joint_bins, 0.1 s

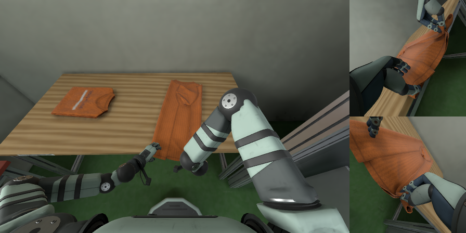R joints 103 -6 40 126 66 48 43, 380 -75 28, 3 -1 -100, 100 1 3, 0, tips 12 30 104, 18 39 105, 3 41 106, -11 39 102. L joints 40 58 82 128 -28 39 -131, 393 98 30, 32 -21 -92, -80 47 -38, 49, tips 13 -8 105, 18 -70 105, 3 -70 105, -11 -70 102. Torso joints 761. Base. Head 0 52. Camera 129 2 687, 61 0 -79, 0 -100 0

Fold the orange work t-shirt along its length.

128 128 128 128 128 128 128 0 128 128 128 128 128 128 128 128 128 128 128 128 125 128 127 128 122 126 123 155 128 128 128 128 128 128 128 128 128 128 128 128 128 128 128 128 128 128
